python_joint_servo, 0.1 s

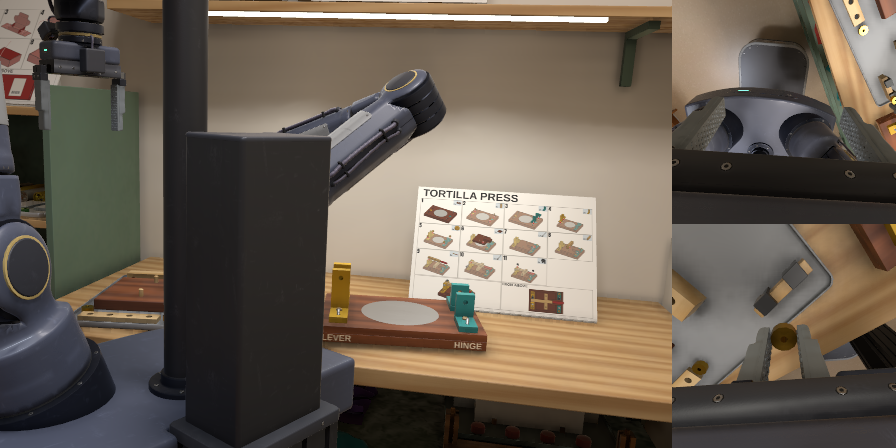R joints -50 -35 -66 137 -58 68 104, 215 -366 117, 1 0 -100, -100 0 -1, 24. L joints -60 23 -6 75 -9 98 55, 304 -54 403, 0 0 -100, 0 -100 0, 110. Torso joints 579. Base. Camera -648 466 436, 62 -76 -17, -77 -64 4
right.servo_j([-0.864, -0.619, -1.151, 2.385, -1.007, 1.181, 1.824])
right.gripper.move(0.024)
left.servo_j([-1.051, 0.403, -0.097, 1.312, -0.161, 1.718, 0.956])
left.gripper.move(0.110)
torso.move(0.579)
base.move(0.000, 0.000, 0.000)

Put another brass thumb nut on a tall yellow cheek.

right.servo_j([-0.648, -0.773, -1.054, 2.392, -1.056, 1.291, 1.624])
right.gripper.move(0.000)
left.servo_j([-1.052, 0.403, -0.097, 1.306, -0.162, 1.724, 0.956])
torso.move(0.577)
